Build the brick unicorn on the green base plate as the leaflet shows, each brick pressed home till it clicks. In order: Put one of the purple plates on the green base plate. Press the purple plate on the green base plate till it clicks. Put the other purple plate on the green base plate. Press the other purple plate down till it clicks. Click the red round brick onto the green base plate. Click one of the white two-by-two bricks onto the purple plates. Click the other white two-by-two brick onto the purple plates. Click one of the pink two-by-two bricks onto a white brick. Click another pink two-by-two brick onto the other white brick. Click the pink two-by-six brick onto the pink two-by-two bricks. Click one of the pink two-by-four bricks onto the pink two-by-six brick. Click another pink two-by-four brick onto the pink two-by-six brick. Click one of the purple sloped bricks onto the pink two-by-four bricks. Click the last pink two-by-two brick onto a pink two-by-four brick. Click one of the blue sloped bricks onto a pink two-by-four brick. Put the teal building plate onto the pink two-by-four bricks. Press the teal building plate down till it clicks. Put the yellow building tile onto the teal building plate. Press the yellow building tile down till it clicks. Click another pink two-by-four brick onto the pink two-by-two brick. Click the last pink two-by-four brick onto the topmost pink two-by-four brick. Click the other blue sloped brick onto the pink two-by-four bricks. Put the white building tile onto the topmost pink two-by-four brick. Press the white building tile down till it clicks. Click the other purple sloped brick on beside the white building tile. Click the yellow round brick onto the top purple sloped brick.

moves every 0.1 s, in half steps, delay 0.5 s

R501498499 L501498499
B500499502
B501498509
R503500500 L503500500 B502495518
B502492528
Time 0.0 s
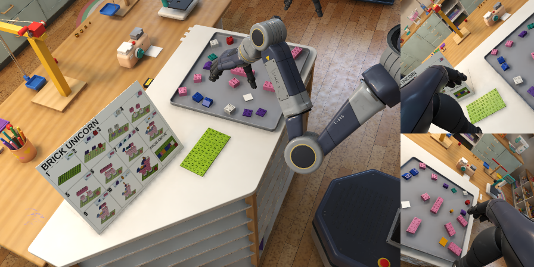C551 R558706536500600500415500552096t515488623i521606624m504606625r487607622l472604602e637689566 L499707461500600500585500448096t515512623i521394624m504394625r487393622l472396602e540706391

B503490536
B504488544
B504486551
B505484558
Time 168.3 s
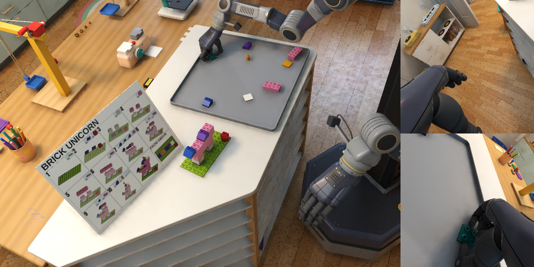C551 R472787580500600500418500443020t517522606i517571608m506544574r490540566l478539559e556738557 L548729369500600500586500552096t515512623i521394624m504394625r487393622l472396602e629728372

Rt501505498i501496498m500500497r500500497l501500497
Rm500500497r500500497
Rt500506499i501494499m500500497r500500497l501500497
Rt500505499i501493498m500500497r500500497
Rm500500497r500500497l500500498
Rm500500497r500500497l500500498
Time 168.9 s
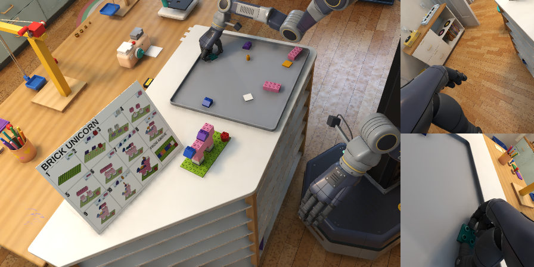C551 R473787580500600500418500443017t517524606i517567607m506544574r490540566l479539559e556738557 L548729369500600500586500551096t515512623i521394624m504394625r487393622l472396602e629728372

R500498500
R500484500m500500497r500501497l500501498
R501466499
R503444500500506500500m500500497
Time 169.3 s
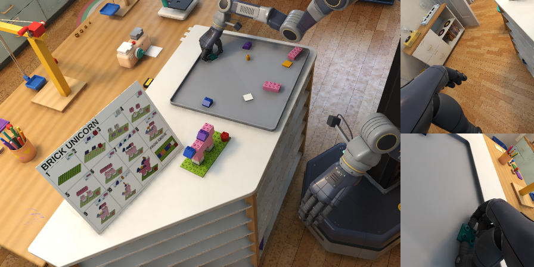C551 R473787580500600500418500443015t517525606i518567607m506544570r490540561l479539555e556738557 L548729369500600500586500551096t515512623i521394624m504394625r487393622l472396602e629728372

R501428496500512500500m500501498r499501499l500501499
R500418477500518500500e508504500
R498416453499520499500
R498422434499522499500r500502499l500501499
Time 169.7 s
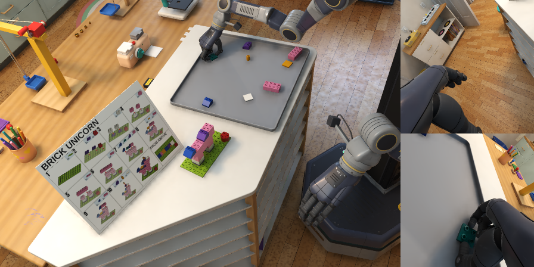C551 R473786580500600500418500443015t517525607i518567607m506544566r490540558l479539553e556738557 L548729369500600500586500551096t515512623i521394624m504394625r487393622l472396602e629728372

R495432419497524500500
R494446408497524500500
R494460402499522499500
R494474400499522499500
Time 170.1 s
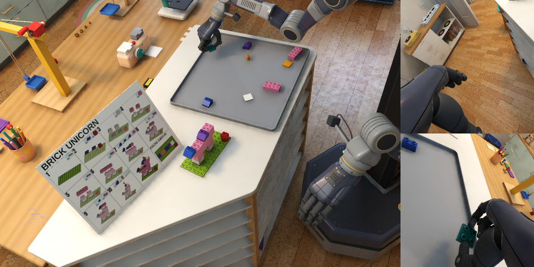C551 R472774579500600500415500448016t517525607i518567607m506544563r490541557l478541552e558739557 L548729369500600500586500552096t515512623i521394624m504394625r487393622l472396602e629728372

R494480397497524500500
R493486395497524500500
R493490395497522500500
R493492395497522500500
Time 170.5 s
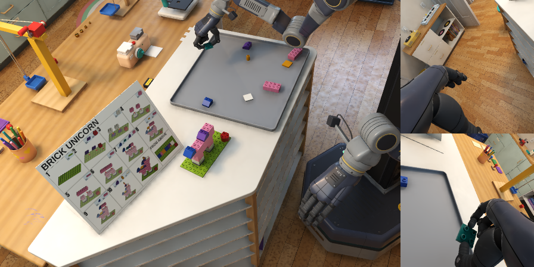C551 R471757561500600499406500466016t517525607i518567607m506545563r490543556l478542551e558742551 L548729369500600500586500552096t515512623i521394624m504394625r487393622l472396602e629728372

R493494395497524500500e481500476
R494496394497524500500
R493498395497522500500
R493498395499522501500
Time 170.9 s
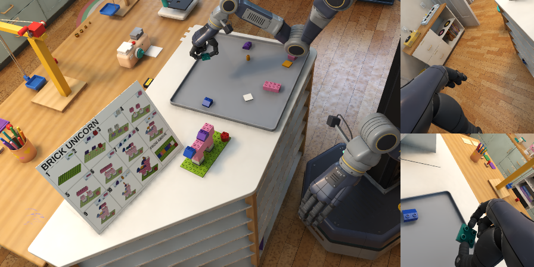C551 R469753539500600498402500483016t517525607i518567607m506545563r490543556l478542551e558745543 L548729369500600500586500551096t515512623i521394624m504394625r487393622l472396602e629728372

R493500395499524501500
R494498394497524500500
R496498395497524500500
R494498397499524501500
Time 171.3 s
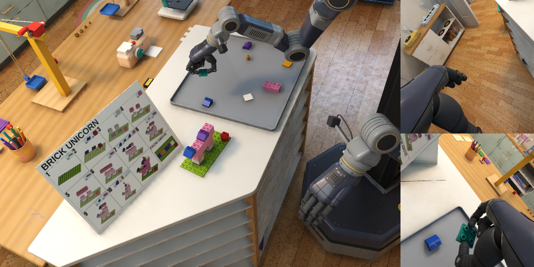C551 R468752515500600496400500500016t517525607i518567607m506545563r490543556l478542551e554746537 L548729369500600500586500551096t515512623i521394624m504394625r487393622l472396602e629728372

R493500395499524501500e450466446
R493500395497522500500
R494498397497522500500
R493502398499524501500
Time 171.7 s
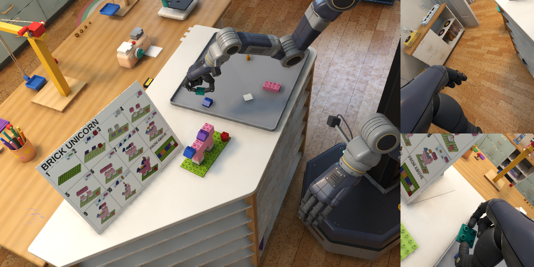C551 R466752492499600495402500517016t517525607i518567607m506545563r490543556l478542551e546744529 L548729369500600500586500551096t515512623i521394624m504394625r487393622l472396602e629728372

R494510405499522501500
R498528431499520501500
R498546462499516501500
R500548486499510501500
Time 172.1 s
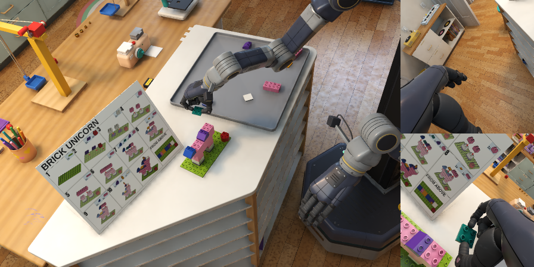C551 R464752469497600494406500535016t517525607i518567607m506545563r490543556l478542551e536737517 L548729369500600500586500552096t515512623i521394624m504394625r487393622l472396602e629728372

R501538499
R503520503
R503506503
hold
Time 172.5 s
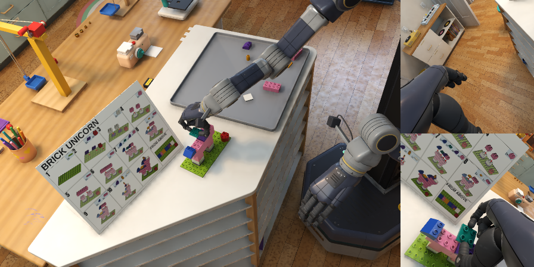C551 R462755449496600494413499550016t517525607i518567607m506545563r490543556l478542551e531729500 L548729368500600500586500552096t515512623i521394624m504394625r487393622l472396602e629728372

hold
hold
hold
hold
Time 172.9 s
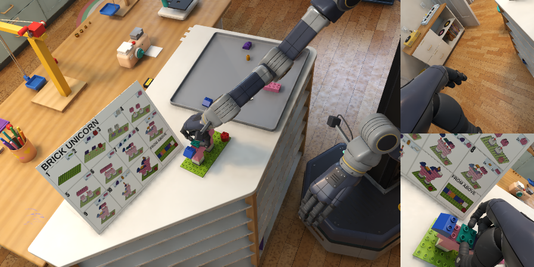C551 R462764447495600494416499554016t517525607i518567607m506545563r490543556l478542551e533730498 L548729369500600500586500551096t515512623i521394624m504394625r487393622l472396602e629728372

R500498503
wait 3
R501502504491500497500
R502502507486498495500
R502504507
R503504506
R503506503
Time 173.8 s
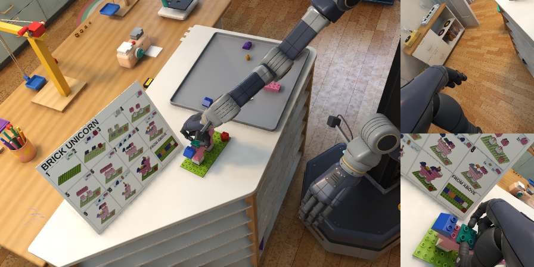C551 R462764447495600494416499554016t517525607i518567607m506545563r490543556l478542551e533730499 L548729368500600500586500551096t515512623i521394624m504394625r487393622l472396602e629728372

R503506503
hold
hold
Rt500504498i501495499
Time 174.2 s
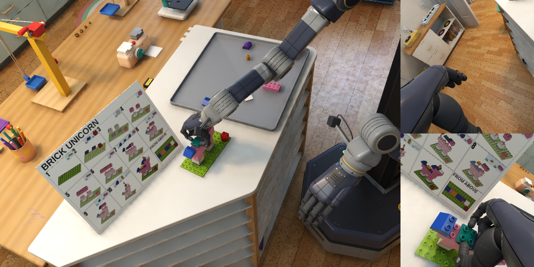C551 R462764448498599488415505553016t517525607i518567607m506545563r490543556l478542551e533731501 L548729369500600500586500551096t515512623i521394624m504394625r487393622l472396602e629728372

Rt500501499i500498499
Rt500499500i500501500
Rt500497500i500502500
R501500504t499496501i499504500
Rt499495500i499504500
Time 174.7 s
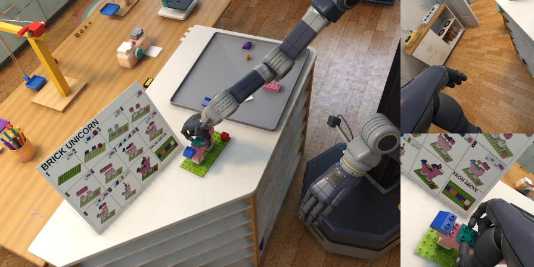C551 R462765448498599488415504553016t518525607i518567607m506545563r490543556l478542551e534732501 L548729368500600500586500551096t515512623i521394624m504394625r487393622l472396602e629728372

Rt499498500i499504500m500500502r500499501l500499501
Rm500499505r500499502
Rm500498507r500498506l501498505
Rm500499507r500499504l501499504
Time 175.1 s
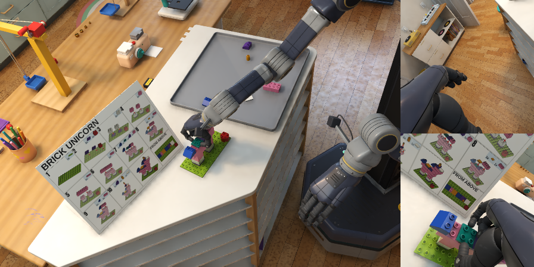C551 R463765448498599488415505553018t518524607i518568607m506545563r490543556l478542551e534732501 L548729368500600500586500552096t515512623i521394624m504394625r487393622l472396602e629728372

Rt500500499m500500505r500499507l501499506
R501496501m500501503
Rr500499503l501499503
R501496501m500500501r500500501
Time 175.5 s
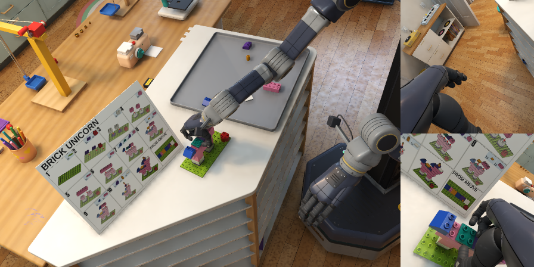C551 R463765448498599488415505553023t517520607i516573608m506544567r490542557l478541552e534732501 L548729368500600500586500551096t515512623i521394624m504394625r487393622l472396602e629728372

R501494501m500500501r500500501l500500501
R501488501504500501500
R503482500510500501500
R503484500518500501500
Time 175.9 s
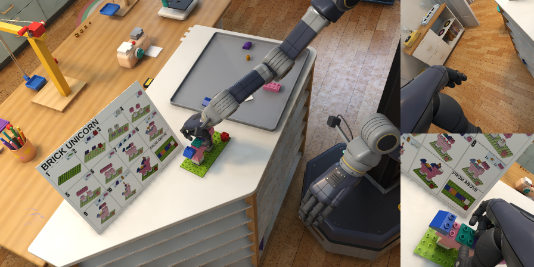C551 R463765448498599488415505553023t517520606i516573608m506544573r490540565l479539558e534732501 L548729368500600500586500551096t515512623i521394624m504394625r487393622l472396602e629728372

R503488500524502504500
R501494501517502503500
R501496501
hold
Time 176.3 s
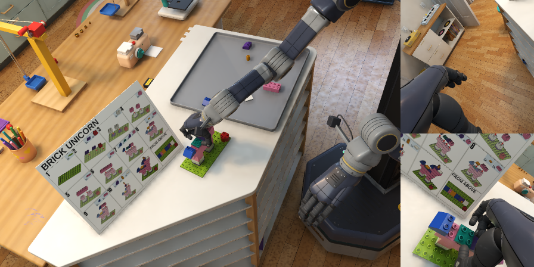C551 R463763448497599490415503553023t517520606i516573608m506544574r490540566l479539560e534732501 L548729369500600500586500551096t515512623i521394624m504394625r487393622l472396602e629728372

Rt500503500i500496500
Rt501511500i502488500
Rt501512500
Ri501495500
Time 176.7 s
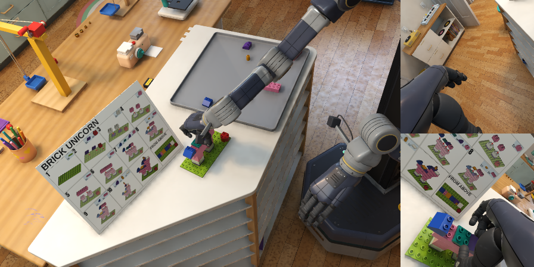C551 R463762448496600503416495554023t517520606i516573608m506544574r490540566l479539560e532728497 L548729368500600500586500552096t515512623i521394624m504394625r487393622l472396602e629728372

Rt500500501
Rt500495500i500497499m500500499r500500499l500500499
Rt500499500i500498500m500500501r500499500l501500500
Rt500503499m500500501r500500501
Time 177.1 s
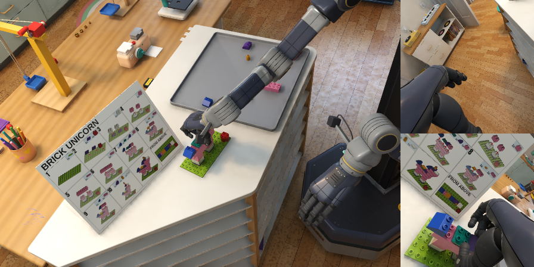C551 R463761448496600503416495554013t517527606i518565608m506544574r490540566l479539560e532728496 L548729369500600500586500551096t515512623i521394624m504394625r487393622l472396602e629728372

Rt500504500r500500501
Rt500501499i500498499m500500499r500501500
Rt500502498i500495498m500500497r500500497l500500498
Rt500499500i500499500m500500499r500500499l499500500
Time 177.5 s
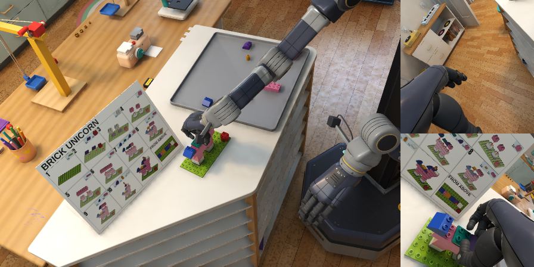C551 R463761448496600503416495554009t517529607i518561607m506544574r490540566l479539559e532728496 L548729368500600500586500551096t515512623i521394624m504394625r487393622l472396602e629728372

Rt500502500i500498500r500500499l500500499
Rt500501501i500502501m500500502r500500501l500500501
hold
Rt500503501i500497501
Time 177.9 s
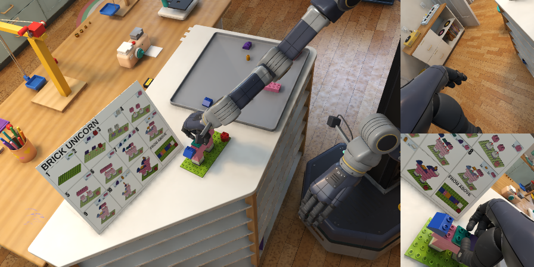C551 R463761448496600503416495554005t518532606i518560607m506544574r490540566l479539560e532728496 L548729368500600500586500551096t515512623i521394624m504394625r487393622l472396602e629728372

R501502501t500504500
R501506501t500504500i500495500
R501508501t500503500i501494499
R501508501
R501508501t500502500
R503512503t500503500
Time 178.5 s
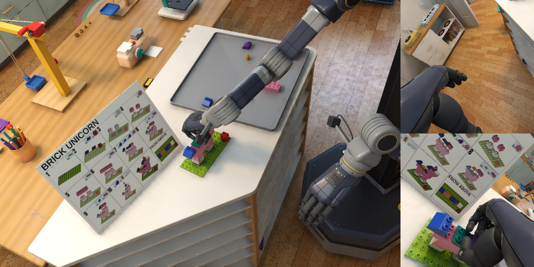C551 R463762448496600503416495554001t518535606i518558608m506543574r490540566l479539559e532728496 L548729368500600500586500551096t515512623i521394624m504394625r487393622l472396602e629728372

R503516503500500500500t500503500
R501522504t500504500
R501526504t500500499
R501524504t501502499i501497499m500500498r500500498l500500498
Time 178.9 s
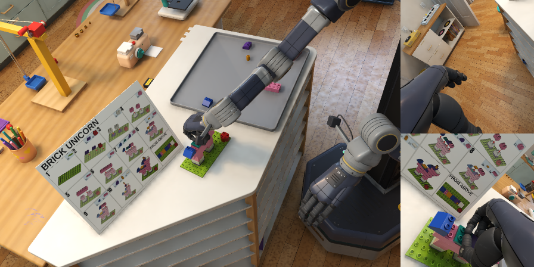C551 R463763448496600503416495554000t517539606i519552607m506543574r490540566l479539559e532728496 L548729368500600500586500551096t515512623i521394624m504394625r487393622l472396602e629728372

R503526503t501504498i501495498m500500497r500500497l501500497
R503524503m500500497r500500497e497500503
Rm500500497r500500497l501501497
Rm500500497r500500497
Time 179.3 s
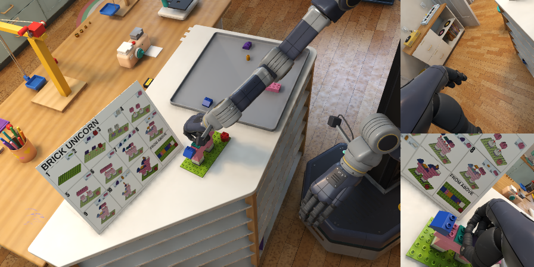C551 R462764448494600502416494554000t517541606i519552607m506543574r490540566l479539559e532729496 L548729368500600500586500552096t515512623i521394624m504394625r487393622l472396602e629728372

hold
R503516503m500500497r500500497l500500498
R504508504
R503502503m500500497r500501497l500500498
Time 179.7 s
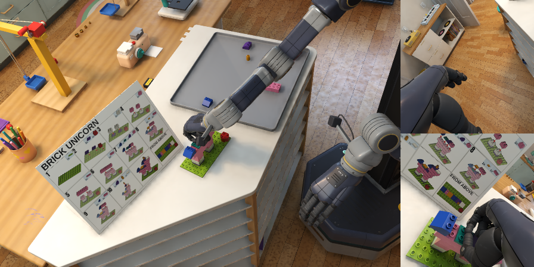C551 R462764448494600502416494554000t517540604i520551605m506543571r490540563l479539557e532728497 L548729369500600500586500551096t515512623i521394624m504394625r487393622l472396602e629728373

R503494503m500500497l500501498
R503474503m500500497
R503454508r499501499
R506456537t500499500i499503500m500500502r499500501l500500501
R509472568500502500500t499487502i498515502m500500506r500500504l500499503
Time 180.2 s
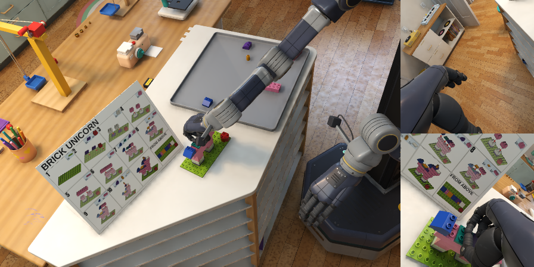C551 R462764448495600502416494554000t517541605i520551606m507544567r490540559l479540553e532728497 L548729368500600500586500551096t515512623i521394624m504394625r487393622l472396602e629728372

R514490592t499480502i497522501m500500506r500499508l501498507
R520502603500502497500t499483501i497520500m500500506l500499506
R531506603500502497500t500490500m500500505r500500504
R544504598t500495499r500500502l500500502e545544566
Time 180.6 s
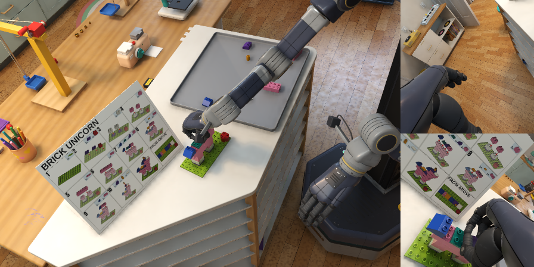C551 R463759449495600503416495554000t517540605i520551607m507544564r490541557l479541552e531727497 L548729368500600500586500551096t515512623i521394624m504394625r487393622l472396602e629728372

R554502594500502500500e553542560
R559502594
R562502591500504497500
R563502590
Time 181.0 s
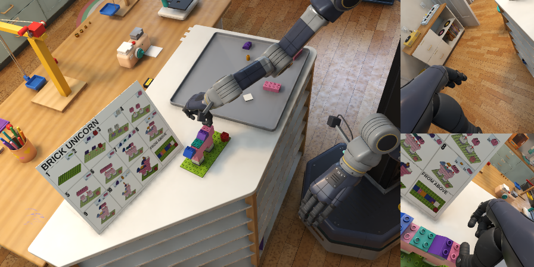C551 R465756466496600502416495554020t516523607i517572608m507543571r490540564l479539558e534735509 L548729369500600500586500551096t515512623i521394624m504394625r487393622l472396602e629728372

R563502587
R566500587501502499500
R568500585501504499500
R568500585
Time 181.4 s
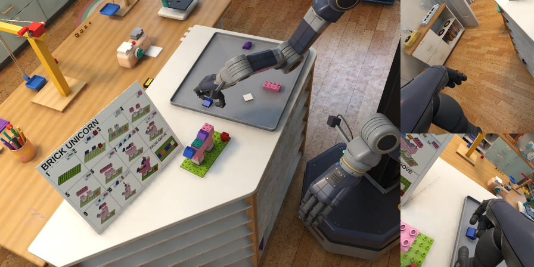C551 R476757487496600502417496555026t516518606i516576607m507543574r490540566l478539560e547745523 L548729369500600500586500551096t515512623i521394624m504394625r487393622l472396602e629728372

R569502584499502499500
R569504584499502499500
R570504582501502499500
R572506581501504499500
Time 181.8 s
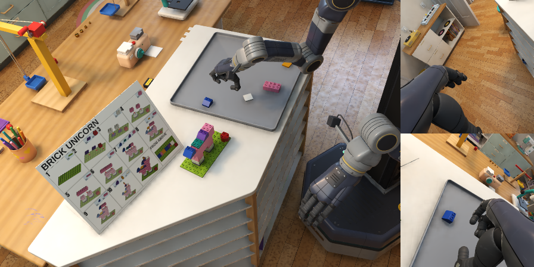C551 R490757507497600502418497557027t516518606i516576607m507543574r490540566l478539560e566752527 L548729369500600500586500551096t515512623i521394624m504394625r487393622l472396602e629728372

R575510578e573480428
R576514577e561474423
R579518574500502500500e548470424
R582524568e537466427
